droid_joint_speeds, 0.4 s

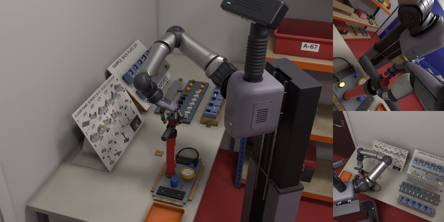R joints 131 58 46 121 -37 -85 -109, 299 -144 287, -4 3 -100, -90 43 5, 36, tips 13 15 104, 21 63 105, 5 64 105, -8 34 54. Torso joints 827. Base. Camera 675 1062 1126, -24 -81 -53, -96 28 0

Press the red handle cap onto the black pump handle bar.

[0.27, 0.02, 0.13, 0.02, 0.26, -0.22, 0.16, 0.55, 0.000, 0.000, 0.000, 0.000, 0.000, 0.000, 0.000, 0.000, 0.000, -0.001, 0.000, 0.004, 0.000, 0.000, 0.000, 0.000]
